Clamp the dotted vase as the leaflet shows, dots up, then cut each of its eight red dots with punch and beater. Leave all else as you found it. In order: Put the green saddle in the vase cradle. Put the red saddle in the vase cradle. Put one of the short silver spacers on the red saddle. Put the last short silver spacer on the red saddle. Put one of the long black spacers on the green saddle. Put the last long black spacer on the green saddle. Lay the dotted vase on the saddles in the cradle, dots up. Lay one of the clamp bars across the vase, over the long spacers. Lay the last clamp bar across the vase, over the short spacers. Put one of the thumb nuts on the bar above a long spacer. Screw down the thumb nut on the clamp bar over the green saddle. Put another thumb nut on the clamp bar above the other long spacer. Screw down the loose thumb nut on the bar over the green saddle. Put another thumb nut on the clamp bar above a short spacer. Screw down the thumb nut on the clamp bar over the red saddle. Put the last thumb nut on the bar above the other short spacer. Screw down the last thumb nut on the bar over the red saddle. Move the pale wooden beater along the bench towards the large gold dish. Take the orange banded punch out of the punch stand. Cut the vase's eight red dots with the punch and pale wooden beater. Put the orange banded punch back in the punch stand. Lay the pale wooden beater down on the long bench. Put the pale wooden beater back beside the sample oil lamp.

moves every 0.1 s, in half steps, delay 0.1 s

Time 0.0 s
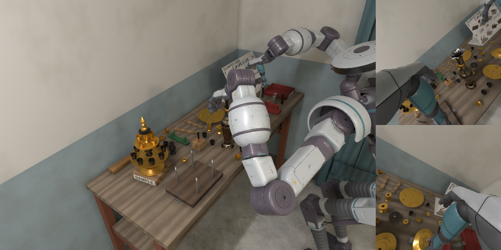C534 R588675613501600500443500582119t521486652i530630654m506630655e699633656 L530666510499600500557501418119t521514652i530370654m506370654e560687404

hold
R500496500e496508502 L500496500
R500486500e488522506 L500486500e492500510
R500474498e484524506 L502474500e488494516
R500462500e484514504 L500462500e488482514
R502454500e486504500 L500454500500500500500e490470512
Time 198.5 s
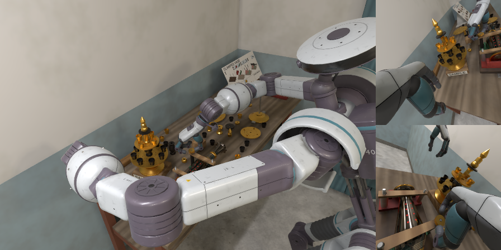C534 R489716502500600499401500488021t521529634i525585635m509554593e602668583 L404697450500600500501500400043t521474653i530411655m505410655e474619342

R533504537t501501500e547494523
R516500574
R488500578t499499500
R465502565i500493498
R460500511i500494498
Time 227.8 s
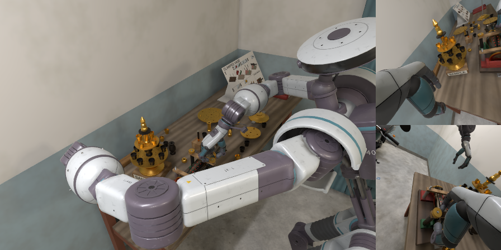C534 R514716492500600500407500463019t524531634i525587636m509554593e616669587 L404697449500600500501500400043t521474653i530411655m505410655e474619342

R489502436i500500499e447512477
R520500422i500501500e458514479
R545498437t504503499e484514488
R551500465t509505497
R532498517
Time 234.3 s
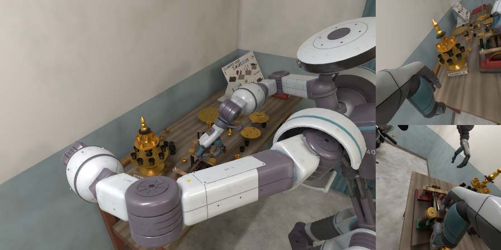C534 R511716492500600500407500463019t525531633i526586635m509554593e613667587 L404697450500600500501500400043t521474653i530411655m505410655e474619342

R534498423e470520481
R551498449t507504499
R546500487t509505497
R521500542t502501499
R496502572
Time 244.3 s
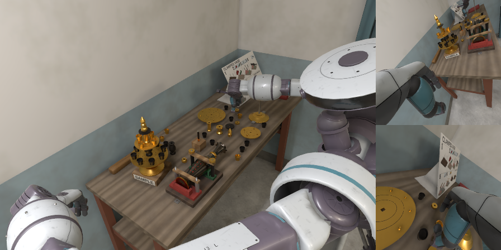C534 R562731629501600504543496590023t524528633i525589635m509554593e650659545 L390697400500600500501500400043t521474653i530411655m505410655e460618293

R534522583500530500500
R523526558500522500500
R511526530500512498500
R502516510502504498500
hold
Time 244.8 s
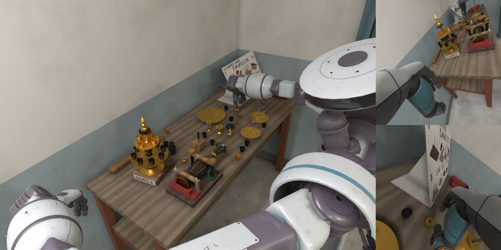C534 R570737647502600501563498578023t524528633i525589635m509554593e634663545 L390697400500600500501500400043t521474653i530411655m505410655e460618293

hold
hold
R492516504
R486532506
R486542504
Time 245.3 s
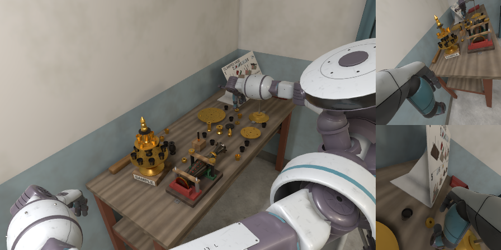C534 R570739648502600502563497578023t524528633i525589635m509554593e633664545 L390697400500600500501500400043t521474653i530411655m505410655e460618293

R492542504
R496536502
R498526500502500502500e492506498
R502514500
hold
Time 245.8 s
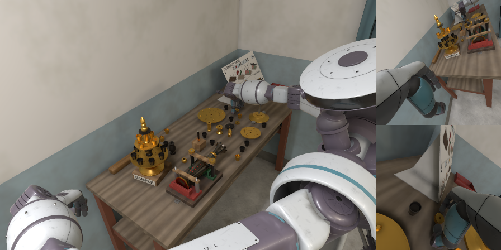C534 R568749649502600502563497578023t524528633i525589635m509554593e627668543 L390697400500600500501500400043t521474653i530411655m505410655e460618293

hold
hold
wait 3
R500498502
hold
R500500500
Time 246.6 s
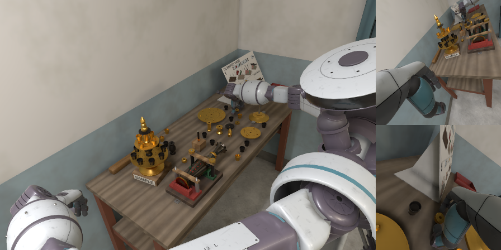C534 R568749649502600503563497578023t524528633i525589635m509554593e627668543 L390697400500600500501500400043t521474653i530411655m505410655e460618293

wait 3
R500502500
hold
R500504500
Rt500503500i501496500
R500504500t500505500i501495500
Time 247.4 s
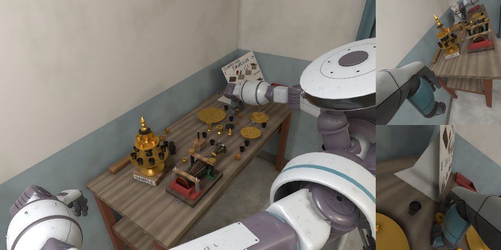C534 R568749649502600503563497578023t524528633i525589635m509554593e627668543 L390697400500600500501500400043t521474653i530411655m505410655e460618293

hold
Ri500495500
Ri500495500
Ri500495500
Rt500502500i501495500
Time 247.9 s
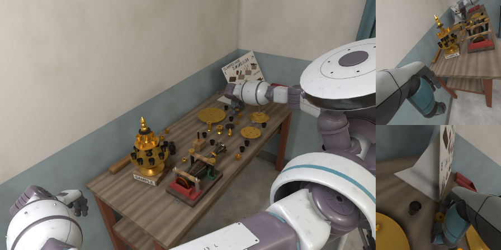C534 R568749649501600503563497578015t524533633i526581635m509554593e627668543 L390697400500600500501500400043t521474653i530411655m505410655e460618293

Rt500500501i500500501
Rt500501499i500499499m500500499
Rt500504498i500497498m500500496
Rt501505498i501495497
Ri501495498m500500496
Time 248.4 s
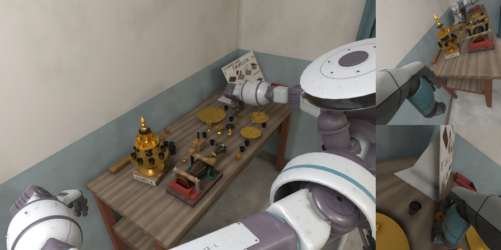C534 R568750649501600503563497578012t524534632i526579635m509554591e627668543 L390697400500600500501500400043t521474653i530411655m505410655e460618293

Rt500504499i501494498m500500496
Rt500504499m500500496
R500504500m500500496
Rm500500496
hold
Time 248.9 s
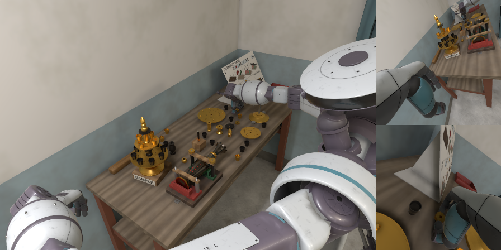C534 R568750649501600503563497578011t524535632i526580635m509554585e627668543 L390697400500600500501500400043t521474653i530411655m505410655e460618293

Rm500500496
hold
hold
R498484496500498498500m500501498
R494464486500494498500
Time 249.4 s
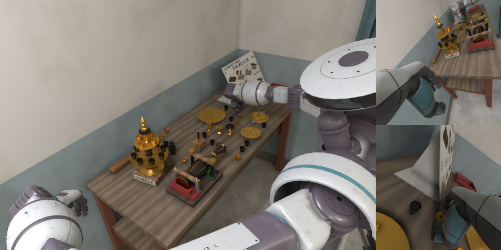C534 R568749648502600503563497578011t524535632i526580635m509554580e627668543 L390697400500600500501500400043t521474653i530411655m505410655e460618293

R483450460500486500500
R473450433500478500500
R464452413502470500500
R460454405500466498500e572474502
R458456403498464498500e560472501
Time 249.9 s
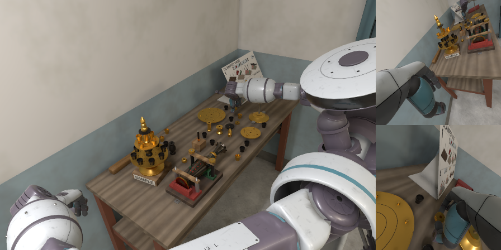C534 R563738636502600505550495586012t524535633i526580635m509555579e642664544 L390697400500600500501500400043t521474653i530411655m505410655e460618293

R456458403498464498500e550476499
R454460401498464500500e544482497
R456466399498464500500e538486497
R456464399498464498500e526482499
R454466399498462498500
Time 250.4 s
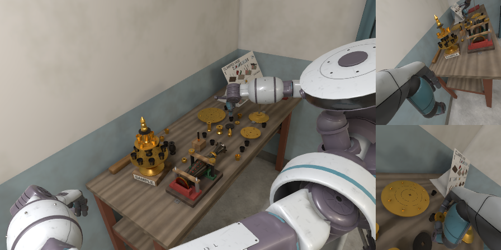C534 R551727607502600506516493598012t524535633i526580635m509555579e655658544 L390697400500600500501500400043t521474653i530411655m505410655e460619293

R454468399498462498500
R454470399498462498500
R454470397498460500500e508490500
R454472397496460500500e504486502
R454474397496462498500
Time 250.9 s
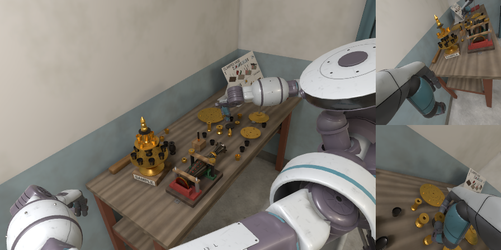C534 R539718580501600507481493598012t524535633i526580635m509555579e659656544 L390697400500600500501500400043t521474653i530411655m505410655e460619293

R454478397498462498500
R454478397498460500500
R456480395498460500500e486498502
R456482395496460498500e478496504
R454482395496460498500e472500505
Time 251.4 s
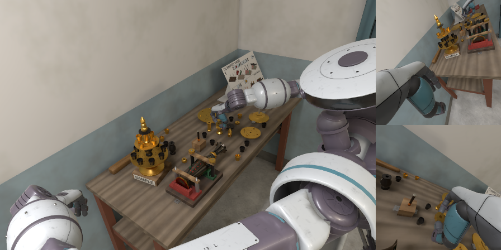C534 R527712553500600507448494585012t524535633i526580635m509555579e657655544 L390697400500600500501500400043t521474653i530411655m505410655e460619293

R454484397498460500500e468504505
R454486395498460500500e466504505
R456490393496460500500e462506505
R456488395496462500500e458506505
R458492395496462500500e450510503
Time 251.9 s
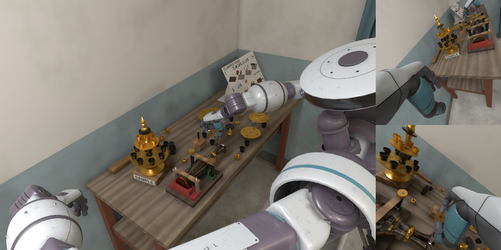C534 R516709525499600505421496561012t524535633i526580635m509555579e648656546 L390697400500600500501500400043t521474653i530411655m505410655e460618293

R456490395498462500500e446510501
R458494395498462500500e442510499
R458494393496462500500e440510499
R460498393496462500500e436512497
R460498393496462500500e434512495
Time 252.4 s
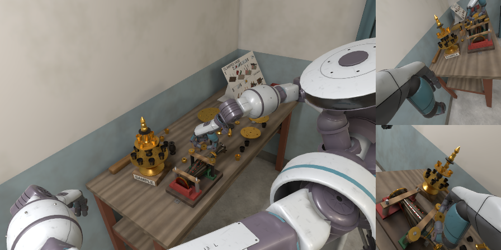C534 R505707497498600503405497531012t524535633i526580635m509555579e633658546 L390697400500600500501500400043t521474653i530411655m505410655e460618293

R462500393498462500500e432514493
R464502395496462502500e432514489
R466504401496466502500e432514487
R470506411496470502500e438512485
R479514438498478500500
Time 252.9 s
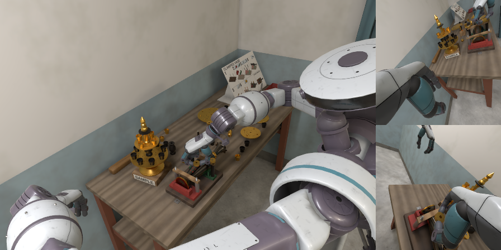C534 R495707469497600501400497498012t524535633i526580635m509555579e615662544 L390697400500600500501500400043t521474653i530411655m505410655e460619293

R489520468498488500500
R498516490
hold
hold
R500500500
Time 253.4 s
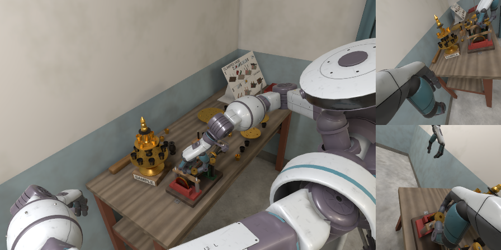C534 R493710463497600500401497490012t524535633i526580635m509555579e608664542 L390697400500600500501500400043t521474653i530411655m505410655e460619293

hold
hold
R500500500500498500500
R498500500
hold
hold
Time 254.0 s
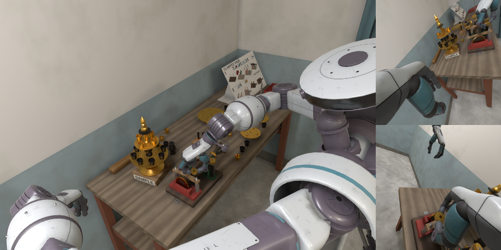C534 R493711463497600499401497489012t524535633i526580635m509555579e608664542 L390697400500600500501500400043t521474653i530411655m505410655e460619293

hold
R506512498
R512524498
R512528498498500498500
R508522498
R504518498
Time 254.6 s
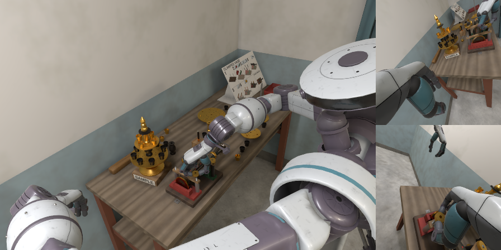C534 R494714463497600499401497489012t524535633i526580635m509555579e610666542 L390697400500600500501500400043t521474653i530411655m505410655e460619293

R502514498
R500510500
R500510500
hold
hold
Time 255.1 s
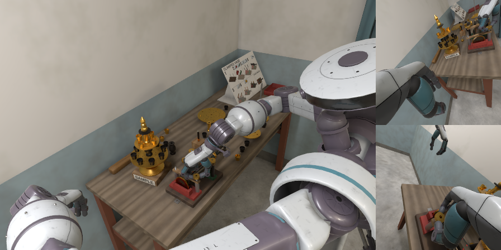C534 R495718462498600498401498489012t524535633i526580635m509555579e611669541 L390697400500600500501500400043t521474653i530411655m505410655e460619293

hold
R500504500
R500510500
R500512500
R500510500
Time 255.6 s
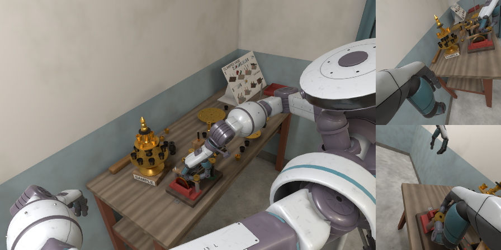C534 R495720462498600498401498489012t524535633i526580635m509555579e611669541 L390697400500600500501500400043t521474653i530411655m505410655e460619293

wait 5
Rt500502499i500497499
Rt499500500i500499500
Rt500499500i500501500
hold
Rt500498500i500501500
Ri500501500
Rt500496501i499503500
Rt500497500i499503500
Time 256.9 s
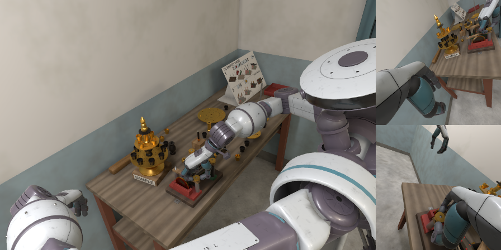C534 R495721462498600498401498489015t524533633i526582635m509555579e611670541 L390697400500600500501500400043t521474653i530411655m505410655e460619293

Rt500498500m500500501
Ri500502500m500499507
R508500486i500501500m500498509
R523502459502502498500m500499510e484500496
R527500475504502496500m500500507e492496500
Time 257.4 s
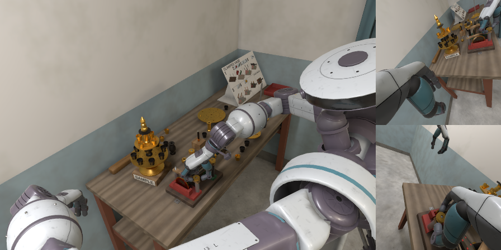C534 R496721460498600498401498489019t524530633i525585635m509554586e611670541 L390697400500600500501500400043t521474653i530411655m505410655e460619293

R517498530m500501505e526486509
R497500568e540480513
R474502577
R465504543i500492498
R460500489i500497499
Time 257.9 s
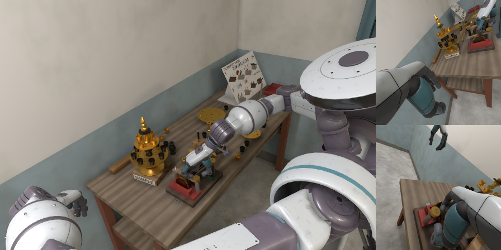C534 R496721467500600501401500489020t524530633i525587635m509554592e614667542 L389697400500600500501500400043t521474653i530411655m505410655e460618293

R473498443i500499500
R498500418i500501500m500500501e452518483
R524500427t503502500e476514491
R537500457t508504498
R538502513t502502499
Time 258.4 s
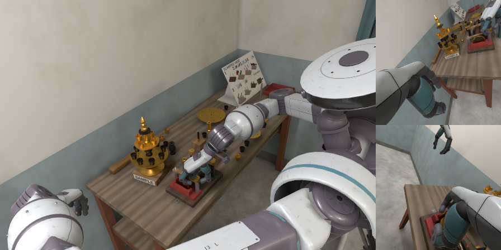C534 R494721457499600500401499490020t523529634i525585635m509554593e605670539 L390697401500600500501500400043t521474653i530411655m505410655e460618293

R525502559
R502500578t499500500
R476500575e520476512
R463502539i500492499
R458500485
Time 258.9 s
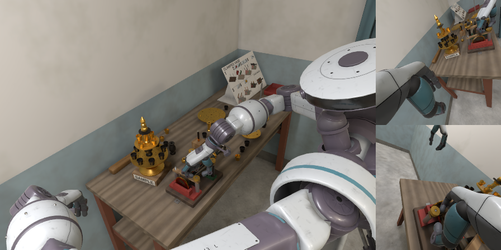C534 R496721469500600500401500490019t524531633i525586635m509554593e614667542 L390697400500600500501500400043t521474653i530411655m505410655e460619293

R473500443i500499500
R498500420i500501500
R524498429
R539500455t508504499e504506498
R538502509
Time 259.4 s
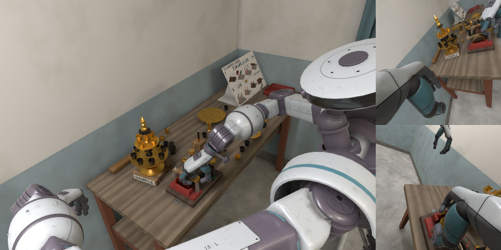C534 R495721456499600500401499490019t523530633i525586635m509554593e605671539 L390697401500600500501500400043t521474653i530411655m505410655e460619293

R525500557t501500500
R502500578t499500500
R474500575
R463502539i500492498
R458500485e454500491
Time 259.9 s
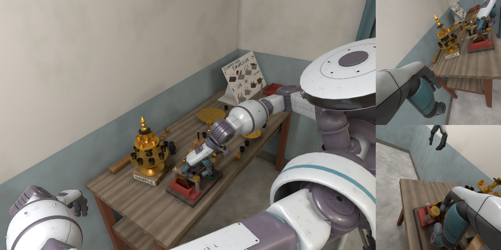C534 R495721469500600500401500490019t524531633i525587635m509554593e614668542 L390697400500600500501500400043t521474653i530411655m505410655e460618293

R473500443i500499500
R498498420
R526500429i500501500
R539500455t508505498
R538502509t503502499
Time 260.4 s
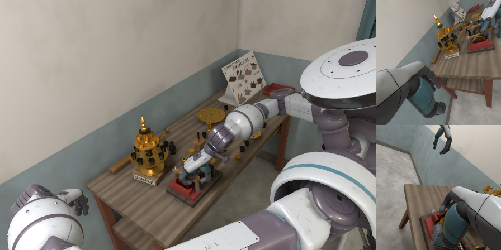C534 R495721456499600500401499490019t523530634i525585635m509554593e605670539 L390697401500600500501500400043t521474653i530411655m505410655e460618293

R525500557t501500500e558478521
R500500578e546470519
R474500575
R463502539i500492499
R460500487i500497500
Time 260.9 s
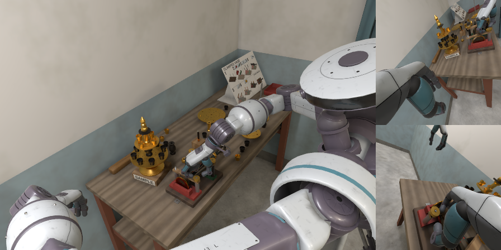C534 R495721469500600500401500490019t525531633i525587635m509554593e614667542 L390697400500600500501500400043t521474653i530411655m505410655e460618293

R473500443i500499500
R500500420i500501500
R526498427e478514490
R539500455t508504498
R536500511t502502499
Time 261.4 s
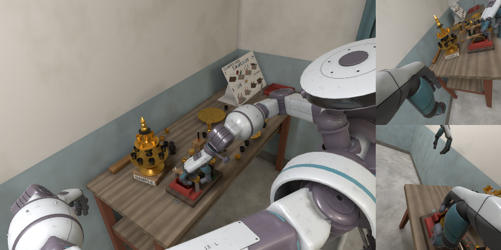C534 R494721457499600500401499490020t523529634i525585635m509554593e605670539 L390697401500600500501500400043t521474653i530411655m505410655e460619293

R525502557t500501500
R502500578t499500500
R476502575e520476512
R463502539i500492498
R458500485
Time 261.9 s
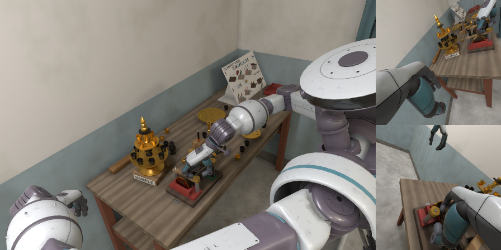C534 R496721469500600500401500490019t524531633i525587636m509554593e614667542 L390697400500600500501500400043t521474653i530411655m505410655e460619293

R473500443i500499500
R498500420
R526498429i500501500
R539500455t508505498e504508498
R536502509t502502499e538490513
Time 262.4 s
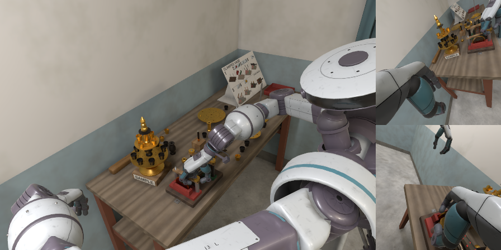C534 R495721456499600500401499490020t523530634i525585635m509554593e605671539 L390697401500600500501500400043t521474653i530411655m505410655e460619293

R525500557
R502500578t499500500
R474500575
R473502535i500492498
R487500474
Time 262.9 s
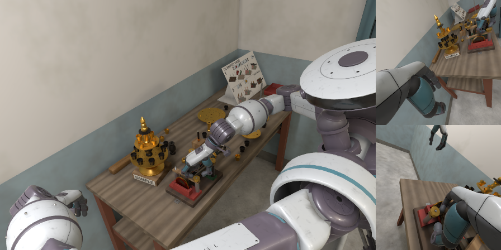C534 R496721469500600500401500490019t524531633i525587635m509554593e614667542 L390697400500600500501500400043t521474653i530411655m505410655e460619293

R499500448i500499500e470508493
R501498466
hold
R502500502
hold
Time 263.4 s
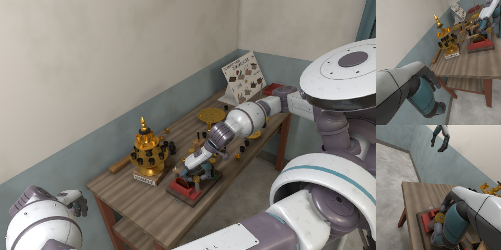C534 R495721462500600500401500490018t524531633i525585635m509554593e609668541 L390697400500600500501500400043t521474653i530411655m505410655e460619293

hold
R513500474
R525500457
R524500499
R509500556
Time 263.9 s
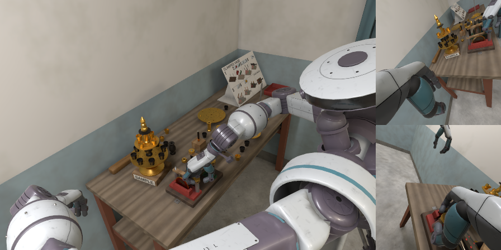C534 R498721457499600500401499490018t524531633i525585635m509554593e609670540 L390697400500600500501500400043t521474653i530411655m505410655e460619293

R486500574
R467504567e508480508
R460502515i500494498
R463498463i500499500
R486500426
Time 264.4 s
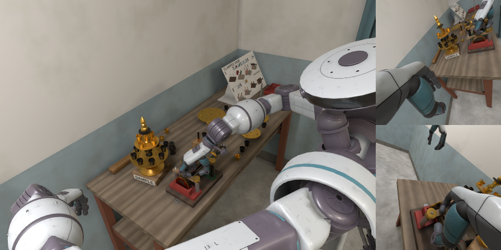C534 R493721469500600500401500490018t524531633i525585635m509554593e612666542 L390697401500600500501500400043t521474653i530411655m505410655e460619293

R512500420
R535500437i500501500e490512494
R540500481t506503498
R531500537t502501500
R514500574t501500500
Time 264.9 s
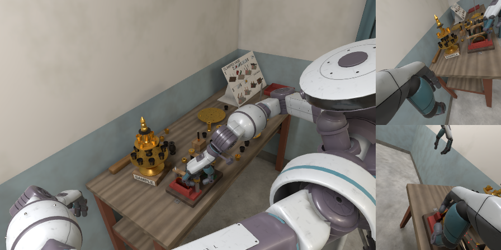C534 R498721456499600500401499490019t525531633i525586635m509554593e607670540 L389697400500600500501500400043t521474653i530411655m505410655e460619293

R488500578t499500500
R467502565i500493499
R460502511i500495499e472494497
R463500461i500499500
R484500426
